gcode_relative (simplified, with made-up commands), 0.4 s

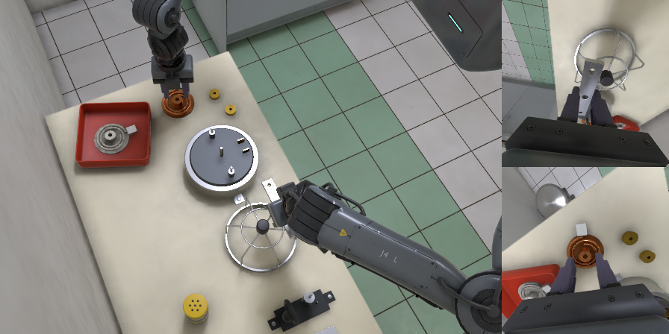R 469 -299 58, 0 -1 -100, -94 35 0, 38. L 380 113 143, 0 -34 -94, 100 2 0, 24. Base. Camera 642 432 1219, -20 -37 -91, -91 41 4

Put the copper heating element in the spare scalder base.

T1 G91 G1 X1.6 Y1.3 Z-33.3 A0.0 B0.0 C-2.5 S37.9
T2 G91 G1 X0.0 Y0.0 Z0.0 A0.0 B0.0 C0.0 S0.0
